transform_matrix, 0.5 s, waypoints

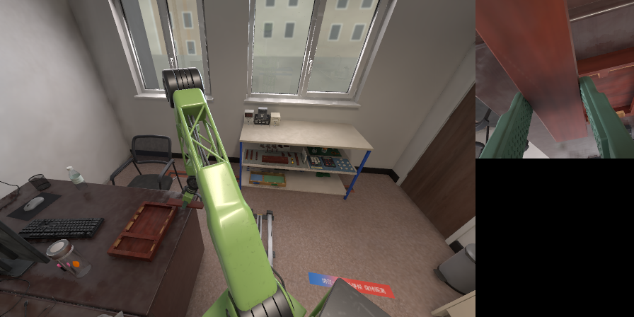R 726 -147 142, 33 26 -91, -61 79 0, 47. Base. Camera 2 133 979, 58 -58 -58, -71 -71 0
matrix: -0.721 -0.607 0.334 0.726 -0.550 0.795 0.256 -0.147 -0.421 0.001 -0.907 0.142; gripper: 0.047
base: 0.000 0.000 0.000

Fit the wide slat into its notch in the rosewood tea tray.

matrix: -0.752 -0.605 0.261 0.869 -0.537 0.793 0.289 -0.037 -0.382 0.077 -0.921 0.088; gripper: 0.038
